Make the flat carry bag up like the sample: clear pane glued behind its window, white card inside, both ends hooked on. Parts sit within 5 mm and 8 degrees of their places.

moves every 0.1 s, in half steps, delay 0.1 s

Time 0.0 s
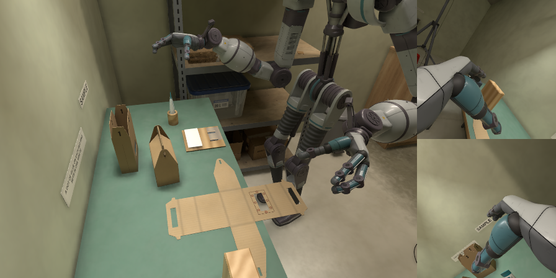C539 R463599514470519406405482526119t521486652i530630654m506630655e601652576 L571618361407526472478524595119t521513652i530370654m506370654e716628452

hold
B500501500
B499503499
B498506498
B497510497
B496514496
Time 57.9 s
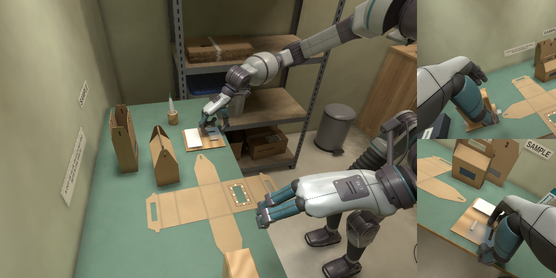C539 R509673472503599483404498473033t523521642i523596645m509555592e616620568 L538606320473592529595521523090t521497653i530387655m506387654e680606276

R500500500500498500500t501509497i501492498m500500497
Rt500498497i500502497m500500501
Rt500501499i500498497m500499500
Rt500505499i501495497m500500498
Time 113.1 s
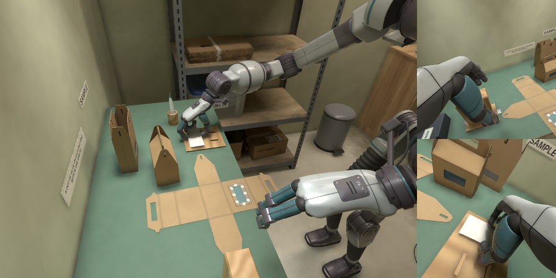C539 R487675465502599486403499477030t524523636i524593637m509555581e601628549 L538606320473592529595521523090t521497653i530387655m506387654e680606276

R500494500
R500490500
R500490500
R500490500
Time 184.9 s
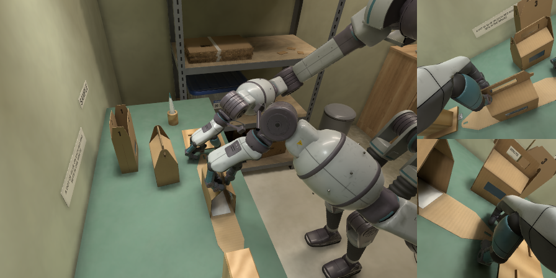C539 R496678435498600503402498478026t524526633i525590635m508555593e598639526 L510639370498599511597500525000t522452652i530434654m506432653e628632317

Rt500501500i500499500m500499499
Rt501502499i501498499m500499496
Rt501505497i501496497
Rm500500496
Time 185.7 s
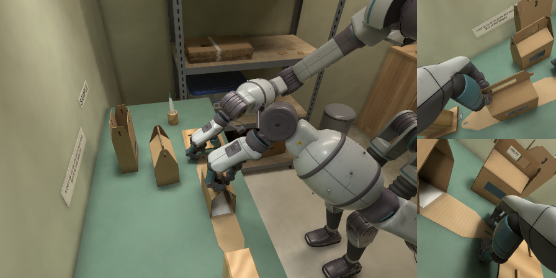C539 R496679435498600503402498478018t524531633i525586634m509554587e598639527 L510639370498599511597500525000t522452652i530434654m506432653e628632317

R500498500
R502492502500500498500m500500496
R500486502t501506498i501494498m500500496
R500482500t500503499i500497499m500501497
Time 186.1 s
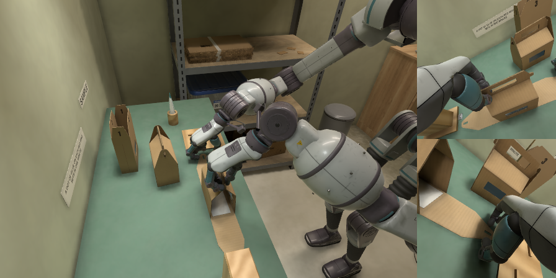C539 R497678435498600503402499478018t524531633i525585635m509554582e597639527 L510639370498599511597500525000t522452652i530434654m506432653e628632317

R500480498t500502500i500498500m500501498
R500478498498500500500t500502500i500498500m500501499
R500484498t500499501i500500502m500499514
Rt500501501i500500502m500499514
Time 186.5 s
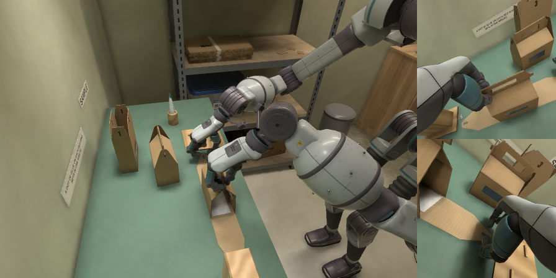C539 R497674435499600502402499478011t524536632i526580633m509555579e596638527 L510639370498599511597500525000t522452652i530434654m506432653e628632317

Ri500500501m500500511
Rt500500501i500499500m500501503
R498502504496498500500t499496500i499504500
R495504508490498497500m500500501
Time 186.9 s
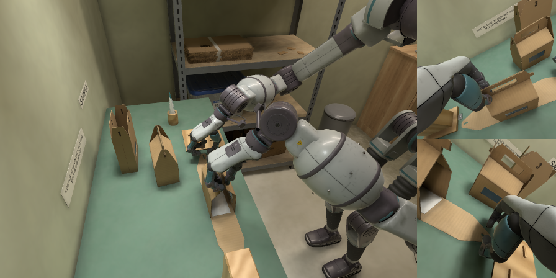C539 R497673435499600502402499478010t525536633i526580635m509554592e596638527 L510639370498599511597500525000t522452652i530434654m506432653e628632317

R493508513486498497500t500497500
R492510515484498496500t500496500i499504500 L500500498502500500500
R497512514480498496500i500503500 L500500496
R499514510478500496500t500494501i499506500 L501500494504500500500
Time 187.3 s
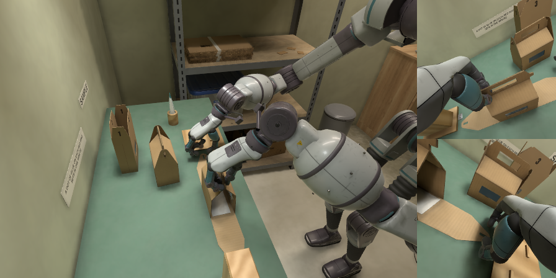C539 R496674437501600493403500477016t524532633i525585635m509554593e598638530 L510639370498599511597499525000t522452652i530434654m506432653e628632317

R499516506478500496500t500498500i500502500 L503500492506500501500
R498514502478500496500t500496500i499503500 L503500490508500501500
R500510500482500496500 L503500490506500503500
R500504500484500496500i500502500 L503502490506500503500
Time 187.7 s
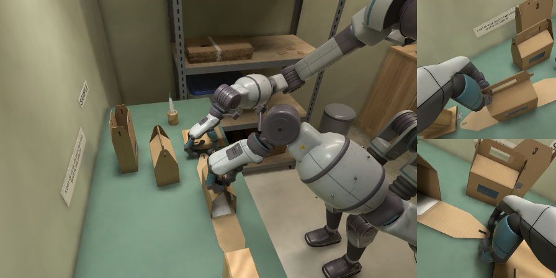C539 R495677437505597478403499476023t524528633i525589635m509554593e603639533 L510639369497599515597499525000t522452652i530434654m506432652e630633316

R500502500488500497500t500501500i500499500 L501502492506500501500
R500502500492500497500
R500500500494500499500
hold
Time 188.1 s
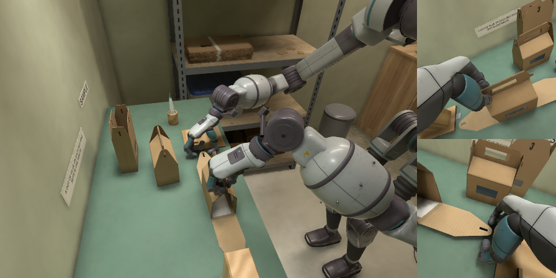C539 R496678437507595469403500476024t524527633i525589635m509554593e604640534 L511639367496598519597499525000t522452652i530434654m506432652e632633315

hold
R500500498 Lt501485495
Rt500503500i500497500
Rt500501499i500498499m500500499
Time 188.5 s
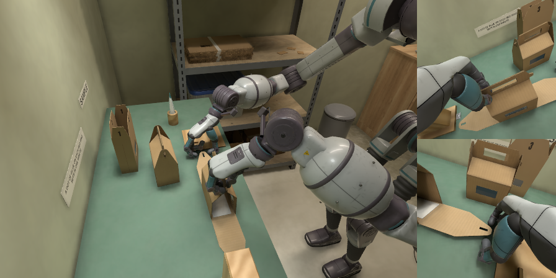C539 R496678437507594468403499476024t524527633i525589635m509554593e605640534 L511639367496598519597499525000t522452652i530434654m506432652e632633315

Rt501504499i501496499m500500497
Rt500502500i500499500m500501500
Rt500501500i500499500m500500501
Rt500503499i500496499m500500498
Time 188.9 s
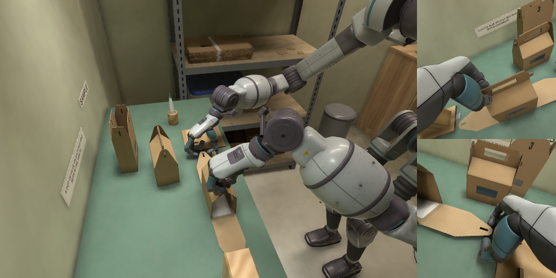C539 R496678437507594468403499476019t524531633i525586635m509555592e605640534 L511639367496598519597499525000t522452652i530434654m506432652e632633315

Rt500501500i500497500m500500501
Rt500499500i500500501
Rt500501500i500499500m500500501
Rt500500501i500500501m500500501
Ri500499500
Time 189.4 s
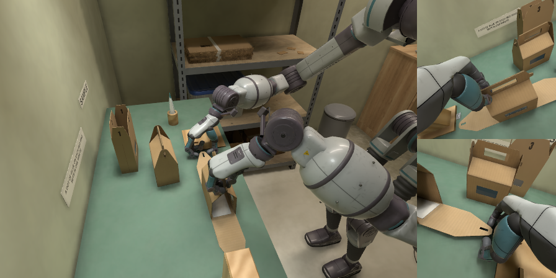C539 R496678437507594468403499476016t524532632i526583635m509555593e605640534 L511639367496598519597499525000t522452652i530434654m506432652e632633315

Rt500502500i500496499m500500498
Rt500503500i500497500m499500500
Rt500501500i500499500m499500500
Rt500503499i500498499m500500499
Rt501505498i501495498m501500496
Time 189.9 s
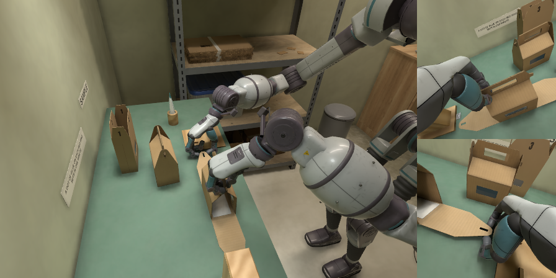C539 R496678437507594468403499476013t524534633i526580635m508554592e605640534 L511639367496598519597499525000t522452652i530434654m506432652e632633315

Rt500503499i500497499
Rm500500496
Rt500501500i500499500m500500496
Rt500501500m500500496
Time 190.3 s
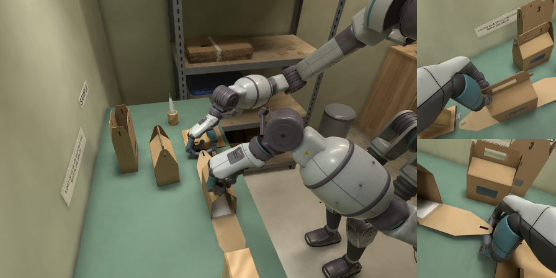C539 R496678437507594468403499476008t524537632i526577634m509554588e605640534 L511639367496598519597499525000t522452652i530434654m506432652e632633315

Rt500501501i500500501m500500506
Rt500500501
Rt500503500i500497500m500500504
R498496498t500502501i500499501m500500502 L500502502498500500500
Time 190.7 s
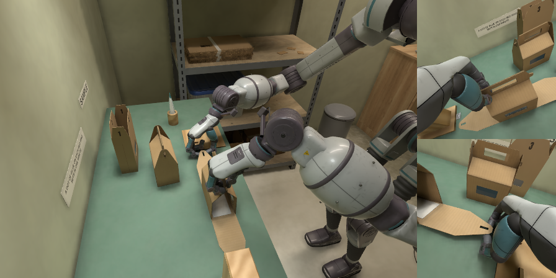C539 R496678437507594468403499476007t525538633i526577635m509554591e605640534 L511639367496598519597499525000t522452652i530434654m506432652e632633315

R499492494502500498500t500502500i500499500 L499502506496500500500
R499482490500500498500i500500501 L499502510494500499500
R501474488498500498500i500499500 L499502512494500499500
R503464486496500498500t500503499i501497499m500500498 L499500512494500497500
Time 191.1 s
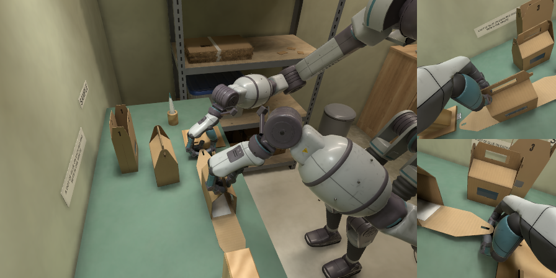C539 R495676435508595468403500476004t525540633i526576635m509554593e604640533 L510639368496599516597500525000t522452652i530434654m506432652e631633316

R506452485494500497500t500506498i501494497m500499496 L499500510494500497500
R506444479i501494498 L497502508494500499500
R507440471496500500500t500499501i500502501m500501502
R508442463496500500500i499504502m500500503
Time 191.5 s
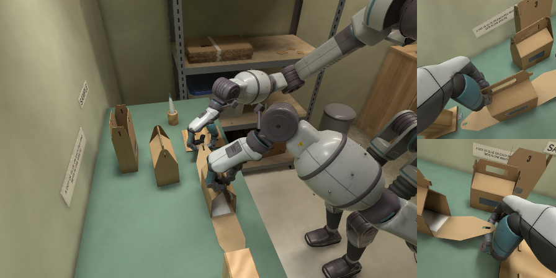C539 R497666432509593465403500477000t524545631i527571633m509553589e601639532 L510639370497599511597500525000t522452652i530434654m506432652e629633317

R509446457494500497500 L498504500
R511450453m500500501e476494477
R511456451496500500500m500501501 L498504500
R511464451496500500500 L500504500
